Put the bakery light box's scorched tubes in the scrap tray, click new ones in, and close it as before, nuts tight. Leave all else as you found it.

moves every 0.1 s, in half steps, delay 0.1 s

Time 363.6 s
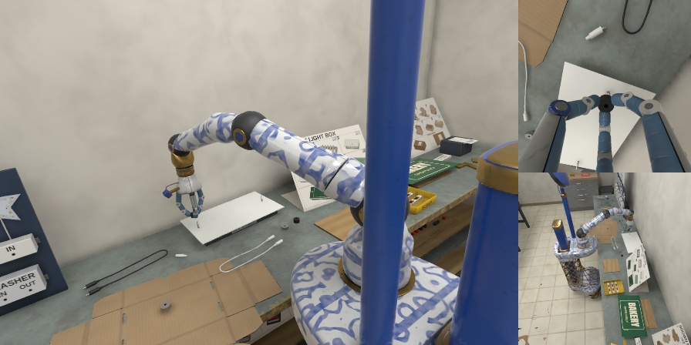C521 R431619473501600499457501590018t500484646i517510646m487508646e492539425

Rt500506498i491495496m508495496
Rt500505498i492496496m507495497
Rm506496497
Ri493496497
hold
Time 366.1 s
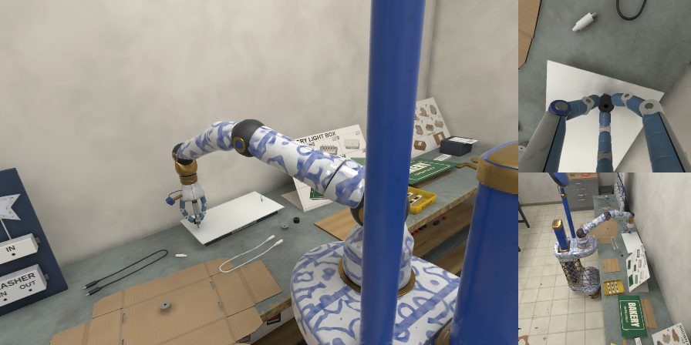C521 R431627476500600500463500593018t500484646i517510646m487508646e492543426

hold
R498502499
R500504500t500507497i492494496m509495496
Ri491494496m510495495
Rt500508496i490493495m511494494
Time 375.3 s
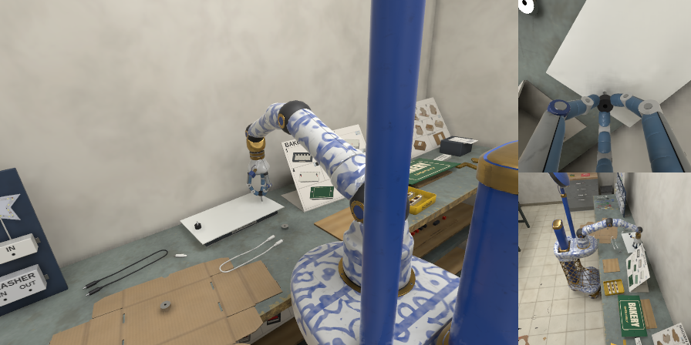C521 R490625519500600500430500571018t500483646i516509646m486508646e523537448

R499504502
Rm510496495
hold
R502500501
R502502501
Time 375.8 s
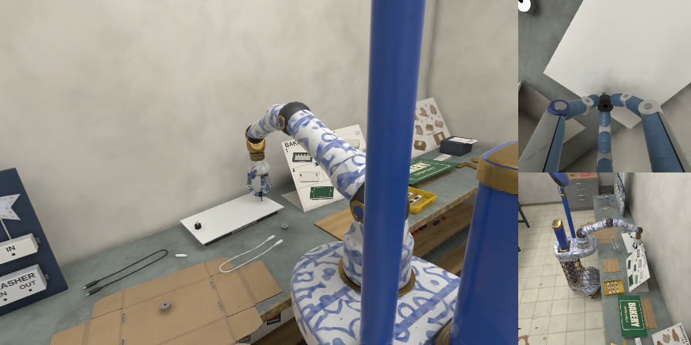C521 R490627519500600500430500571017t500483646i516509646m487508646e523538449

R503502499
R504502497
R502500496
R499500497
R496502498
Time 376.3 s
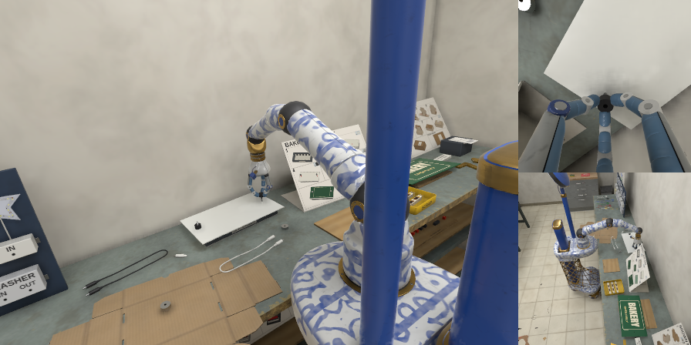C521 R491627519499600500430500571017t500483646i516509646m487508646e523537449

hold
R497502501
hold
R502502501
Rt500506497i491496496m508496496
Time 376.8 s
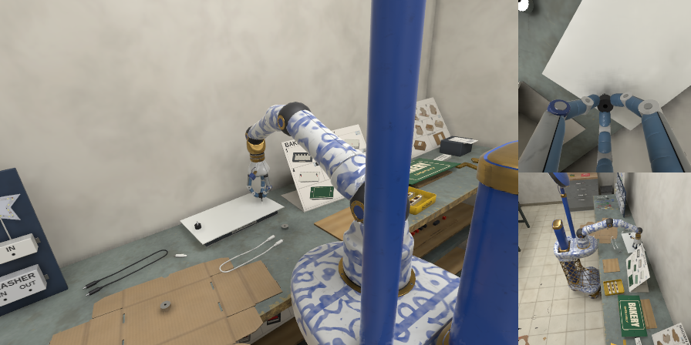C521 R490628519500600500430500571017t500483646i516509646m487508646e523538449

Rt500505498i493497497m506497497
R500500500
Ri493496497
R500502500
R500510500
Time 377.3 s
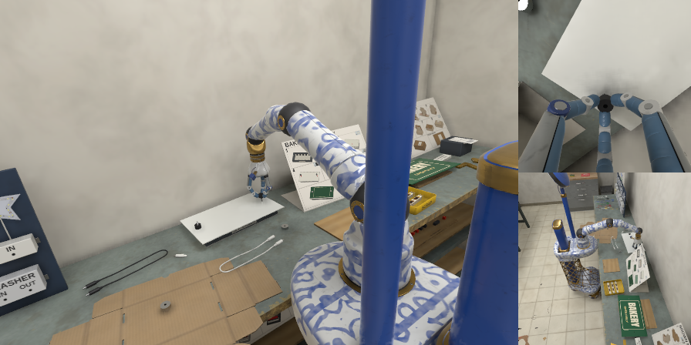C521 R490628519500600500430500571018t500483646i516509646m486508646e523538449

R500518500
R500522500
R500520500
R500512500
R501504498
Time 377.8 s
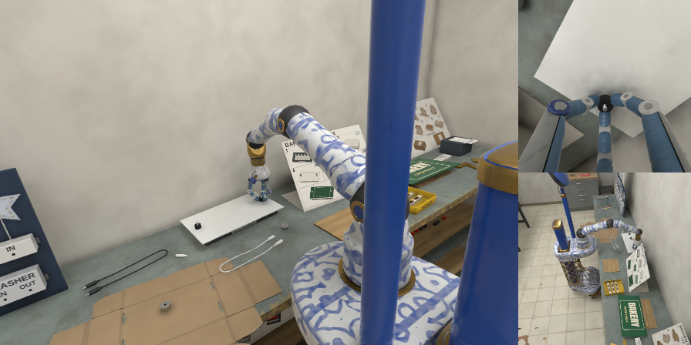C521 R490633519500600500430500571018t500483646i516509646m486508646e522540450

hold
hold
Rt500504499i494497498m505498498
R500500500500498500500t500501499i498499499m502499499
Rt500499500i501500500m499500500
Rt500499500i501501500m499501500
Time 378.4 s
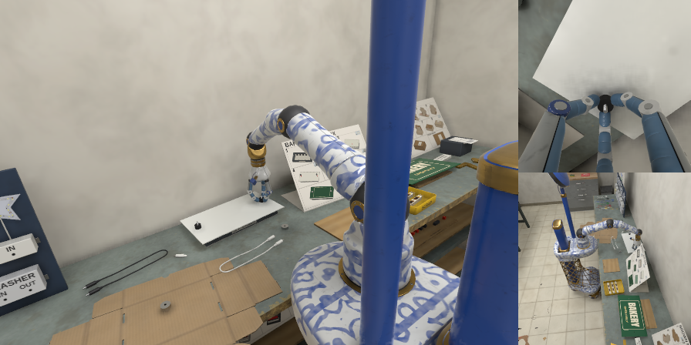C521 R490633519500600500430500571019t500483646i516510646m486509646e522540450

Rt500498500i502501500m499501500
R500498500t500497500i502501500m498501500
R500478500500502500500t500494500i505503500m494503500
R503454499500508500500t500493500i505503500m493504500
R511440492501534507500
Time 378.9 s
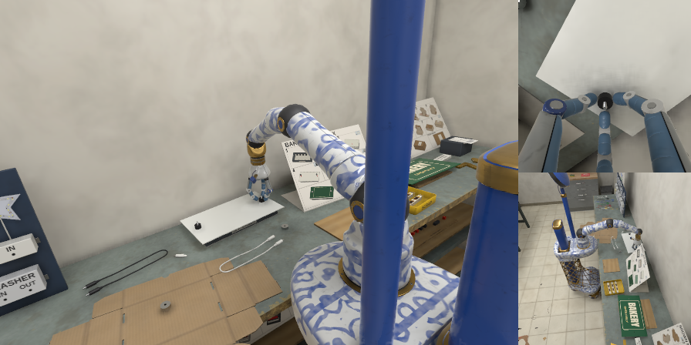C521 R490631519500600500430500571027t500479646i520511646m483510646e523539449

R524436485503562515500t500497500m496502500
R547428480502582522500
R571424474499594527500e548400444
R596432474497596530500
R615442480495596531500
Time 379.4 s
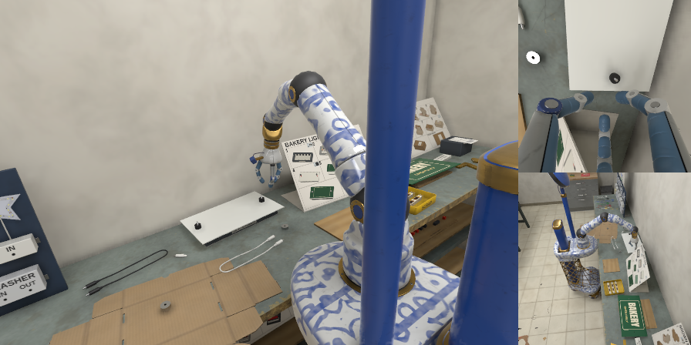C521 R502611514484598508493491599038t500473646i523514646m476513646e531518439

R627460489494592533500
R633476494494588533500
R633488501493584535500
R634498508491582538500
R635508516492578541500
